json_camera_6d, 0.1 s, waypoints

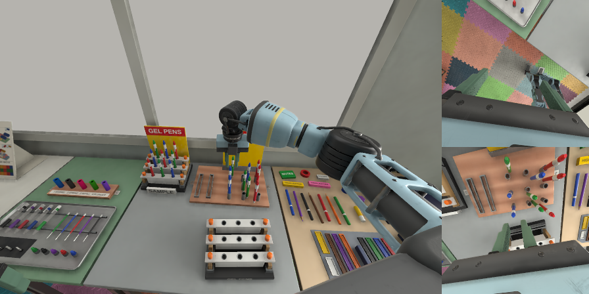R 42 64 654, 2 80 59, 100 0 -4, 24. L -448 280 316, -1 81 59, 96 -16 22, 110. Base. Head -16 36. Camera 649, 0 -81 -59
{"right": {"position": [0.042, 0.064, 0.654], "rotation": [0.031, -0.593, 0.804, 0.999, 0.004, -0.035], "gripper": 0.024}, "left": {"position": [-0.448, 0.280, 0.316], "rotation": [-0.274, -0.572, 0.773, 0.962, -0.157, 0.224], "gripper": 0.110}, "base": [0.000, 0.000, 0.000], "head": [-0.278, 0.630]}

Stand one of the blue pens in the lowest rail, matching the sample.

{"right": {"position": [0.042, 0.080, 0.665], "rotation": [0.033, -0.594, 0.804, 0.999, 0.005, -0.038], "gripper": 0.024}, "left": {"position": [-0.448, 0.281, 0.316], "rotation": [-0.275, -0.566, 0.777, 0.962, -0.162, 0.222], "gripper": 0.110}, "base": [0.000, -0.001, 0.000], "head": [-0.286, 0.645]}
